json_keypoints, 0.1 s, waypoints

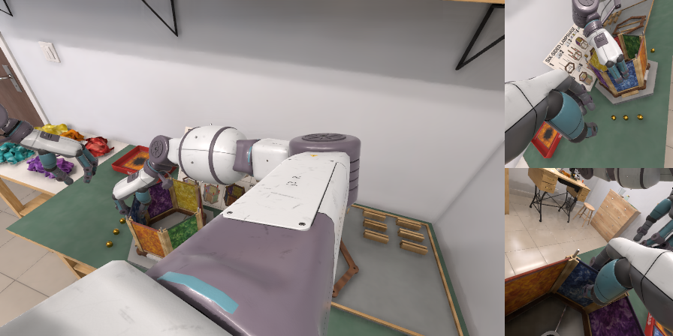R 550 115 135, -5 8 -100, -33 94 9, 0, tips 21 46 153, 34 65 155, 9 65 155. L 587 300 230, -1 0 -100, -55 84 0, 26, tips 22 -35 153, 34 -81 155, 9 -81 154. Base. Camera 105 -287 723, 78 7 -62, 12 -99 5
{"right": {"points": [555.8, 105.5, 254.6, 553.6, 105.9, 134.2, 547.0, 124.7, 136.0], "thumb": [21.4, 46.0, 152.6], "index": [34.1, 65.4, 154.7], "middle": [9.3, 64.5, 154.7]}, "left": {"points": [587.3, 300.0, 349.8, 574.0, 319.2, 229.8, 599.3, 280.5, 229.7], "thumb": [21.7, -34.5, 153.0], "index": [33.8, -80.8, 154.7], "middle": [8.9, -81.5, 154.4]}, "base": [0.0, 0.0, 0.000]}

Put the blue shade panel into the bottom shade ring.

{"right": {"points": [554.5, 106.3, 252.9, 553.8, 106.1, 132.4, 547.2, 124.9, 134.1], "thumb": [21.5, 62.5, 146.9], "index": [32.3, 58.3, 152.1], "middle": [8.2, 57.0, 150.0]}, "left": {"points": [586.8, 299.6, 349.3, 574.3, 318.6, 229.3, 599.8, 279.9, 229.4], "thumb": [21.6, -34.2, 153.0]}, "base": [0.1, 0.0, 0.000]}
